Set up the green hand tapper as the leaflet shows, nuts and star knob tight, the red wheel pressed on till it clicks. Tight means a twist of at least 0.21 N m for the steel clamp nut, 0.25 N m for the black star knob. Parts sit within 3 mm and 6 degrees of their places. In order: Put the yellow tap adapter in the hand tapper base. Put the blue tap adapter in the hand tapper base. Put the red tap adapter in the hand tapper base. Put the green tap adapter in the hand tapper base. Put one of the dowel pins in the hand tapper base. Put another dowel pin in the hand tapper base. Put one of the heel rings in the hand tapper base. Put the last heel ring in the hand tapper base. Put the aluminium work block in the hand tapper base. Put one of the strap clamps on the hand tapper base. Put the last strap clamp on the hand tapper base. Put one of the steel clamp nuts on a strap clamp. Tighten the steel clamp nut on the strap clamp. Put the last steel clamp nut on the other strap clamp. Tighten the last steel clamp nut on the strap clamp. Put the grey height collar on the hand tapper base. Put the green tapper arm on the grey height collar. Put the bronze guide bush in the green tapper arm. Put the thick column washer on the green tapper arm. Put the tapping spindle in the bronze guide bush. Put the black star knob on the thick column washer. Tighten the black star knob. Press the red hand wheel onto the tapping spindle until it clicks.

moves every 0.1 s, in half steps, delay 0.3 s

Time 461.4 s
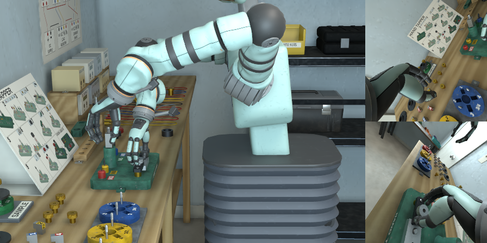C515 R464638665500600501456501410038t513514604i520565606m505565606e467573758 L451603593500600500591500458027t513480605i520441606m505440606e541536577

R483470590500514500500 L523522582500536500500
R481476602500516500500 L525524584500536500500
R480480606500516500500 L525524584500536500500
R481482604500516498500 L525522582500538500500
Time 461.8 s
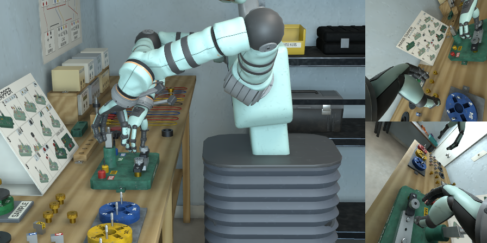C515 R461630676500600501449500414038t513514604i520565606m505565606e468567771 L455607606500600500580500440053t513494605i520428606m505428605e538539575

R481484604500516498500 L525522582500538500500
R478484606502516500500 L525524582502536498500
R478482606502516500500 L525524582502536498500
R482482607500516498500 L525524582500538500500
